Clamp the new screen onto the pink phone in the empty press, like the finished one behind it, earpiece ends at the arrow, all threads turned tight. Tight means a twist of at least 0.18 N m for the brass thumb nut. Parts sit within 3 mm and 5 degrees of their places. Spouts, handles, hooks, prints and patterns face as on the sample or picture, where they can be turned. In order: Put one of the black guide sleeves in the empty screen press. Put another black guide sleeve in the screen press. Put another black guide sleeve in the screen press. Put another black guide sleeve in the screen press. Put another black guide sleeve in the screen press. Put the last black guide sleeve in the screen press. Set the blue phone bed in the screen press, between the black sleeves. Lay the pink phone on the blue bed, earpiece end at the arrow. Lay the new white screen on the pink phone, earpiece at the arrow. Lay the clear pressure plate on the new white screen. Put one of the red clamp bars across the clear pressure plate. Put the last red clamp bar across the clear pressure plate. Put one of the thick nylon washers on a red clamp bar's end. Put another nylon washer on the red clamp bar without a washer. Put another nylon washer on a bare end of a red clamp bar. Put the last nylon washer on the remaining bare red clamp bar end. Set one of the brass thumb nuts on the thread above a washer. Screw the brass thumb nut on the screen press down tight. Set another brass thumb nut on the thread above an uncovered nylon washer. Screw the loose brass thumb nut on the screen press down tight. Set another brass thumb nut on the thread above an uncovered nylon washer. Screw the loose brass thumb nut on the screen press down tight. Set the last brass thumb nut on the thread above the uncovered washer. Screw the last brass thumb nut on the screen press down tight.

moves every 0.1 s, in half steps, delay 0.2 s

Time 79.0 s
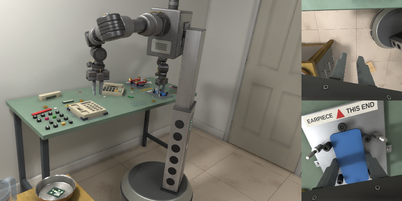C520 R541672756500600500571500570055e553564810 L443619570501600500587500550023e464527518

hold
hold
R500494500
R502484504
R508462515
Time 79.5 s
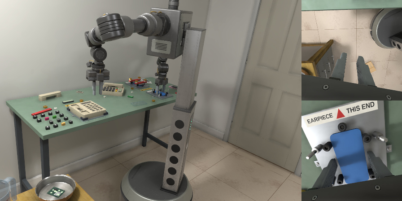C520 R541672756500600500571500570066e553564810 L443619570501600500587500550023e464527518

R519440530500498500500
R539434562500496500500
R557442589500494500511
R571464610499494501500
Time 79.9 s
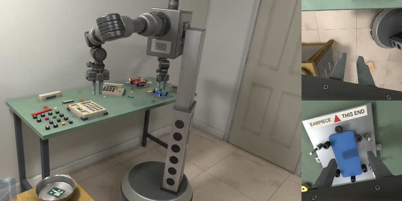C520 R544662762500600500570500571066e561554814 L443619570501600500587499550023e464527518

R576484616499492501500
R576496619500492500500
R574500621500492500500
R573502619501494501500
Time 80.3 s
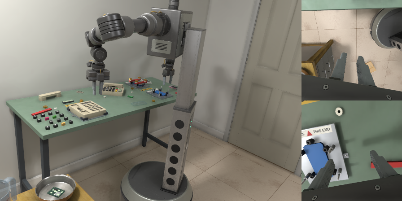C520 R559657784500600500567500574077e582535814 L443619570500600500587500550023e464527518

R573508617501494501500
R569524608500494500500
R562540596500494500500
R540540566
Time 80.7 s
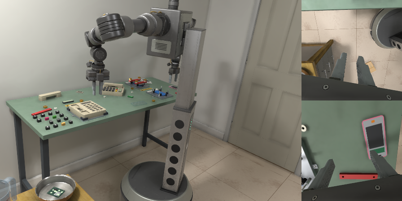C520 R574659807500600500563501577077e589528812 L443619570501600500587499550023e464527518

R525530538501498499500
R509516514
hold
R499500499
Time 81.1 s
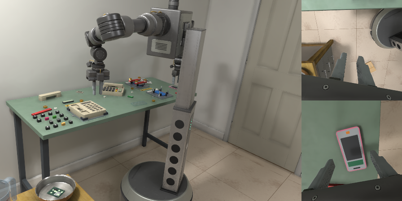C520 R580665817500600499562500579077e586533813 L443619570501600500587500550023e464527518

hold
hold
hold
R500510500
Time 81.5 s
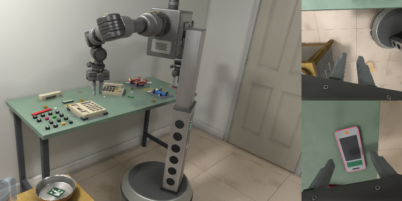C520 R579665817500600500562500579077e586533813 L443619570500600500587500550023e464527518

R500520500
R501528499
R501534501
R500534500
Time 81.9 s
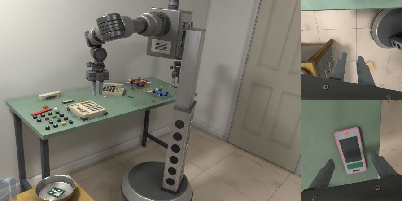C520 R579669817500600500562500579077e584536813 L443619570501600500587499550023e464527518

R500528500
R500518500
R501512499500498500474
R500506500
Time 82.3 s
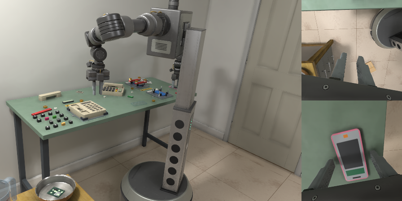C520 R579674817500600500562500579077e580542813 L443619570501600500587500550023e464527518

R500504500
hold
hold
hold
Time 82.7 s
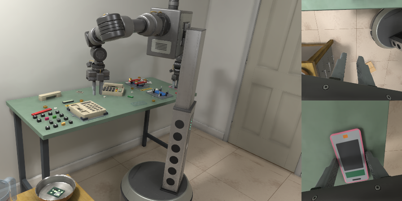C520 R579675817500600500561500579055e580543813 L443619570501600500587500550023e464527518

hold
R500500500500500500495
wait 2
R500494500
R499482499500504500500
R494456492500514500500
R488432481500530500500
R477420460500560500500
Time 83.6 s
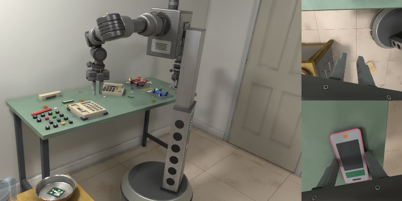C520 R579673817500600500563500578055e582539813 L443619570501600500587500550023e464527518

R464424444500586500500
R460448431500602500500
R454474429500610500500
R454492426500612500500
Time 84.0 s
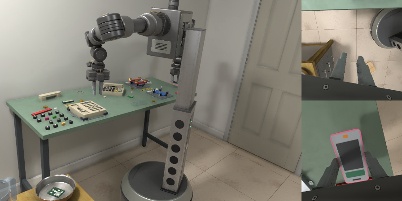C520 R574658808500600500590500543055e589527812 L443619570500600500587500550023e464527519

R452500427499612501500
R455500427499612501500
R455500427497612500500
R455500427499612499500
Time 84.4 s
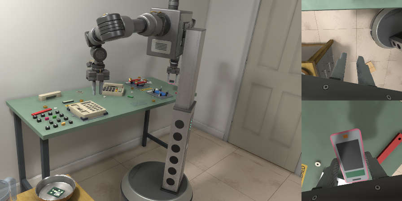C520 R564657792500600501591501460055e586531813 L443619570501600500587500550023e464527518

R455500427499614499500
R454500426500614500500e452544508
R454500426500612500500
R454500429500612500500
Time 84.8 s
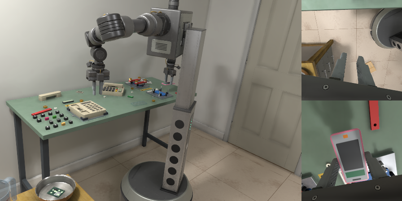C520 R556657779500600500546500411055e579539814 L443619570500600500587500550023e464527518

R457500429499612499500
R457502429499610499500
R460508434500602500500e419562492
R468528449500578500500
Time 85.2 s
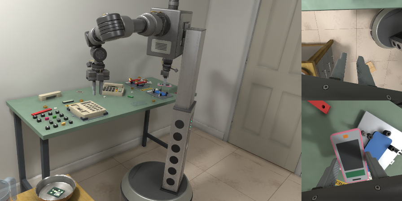C520 R547657765500600500472500404055e566550814 L443619570500600500587500550023e464527518

R478544467500552500500
R491544484500528500500
R498530496
R501516501
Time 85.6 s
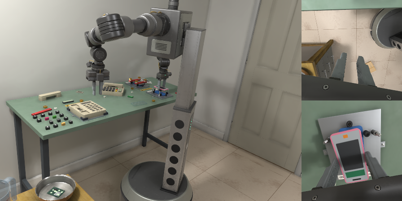C520 R541663756500600500431500428055e556561812 L443619570501600500587499550023e464527518

hold
hold
R499498499
hold
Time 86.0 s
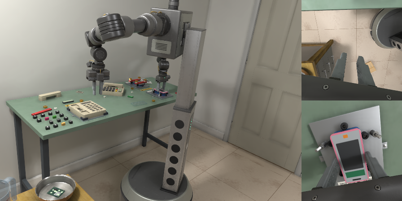C520 R541666756500600500429500430055e556562811 L443619570500600500587500550023e464527518

hold
R500502500
R501504499
R501506499
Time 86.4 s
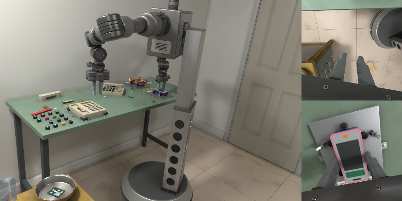C520 R541666756500600500429500430055e556562811 L443619570501600500587500550023e464527518

R500508500
R500508500
R500510500
R500510500
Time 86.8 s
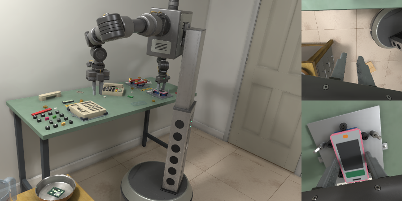C520 R541667756500600500429500430055e555563811 L443619570501600500587499550023e464527518

R500510500
R500508500
R501508501
R501506501
